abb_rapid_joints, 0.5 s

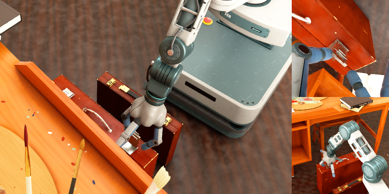R joints 15 -22 52 104 4 5 -78, 681 -19 384, 33 -4 -94, 11 99 0, 45, tips 0 -32 157, 124 0 138, 0 32 158, -124 0 138. Torso joints 233. Camera 1275 294 1459, -55 -28 -79, -57 82 10
MoveAbsJ [15.3,-21.5,52.0,104.0,4.2,5.3,-78.3], vmax, fine, tool0;
g_MoveTo 44.9;
Set_thumb [0.0,-32.2,157.1];
Set_index [123.8,0.0,138.4];
Set_middle [0.0,31.7,157.5];
Set_ring [-123.9,0.0,138.2];
Set_torso [233.4];

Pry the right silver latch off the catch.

MoveAbsJ [19.0,-18.3,51.5,96.7,2.0,12.8,-84.8], vmax, fine, tool0;
g_MoveTo 21.8;
Set_thumb [0.0,-22.6,156.3];
Set_index [124.0,0.0,138.2];
Set_middle [0.0,20.0,155.5];
Set_ring [-123.4,0.0,138.3];
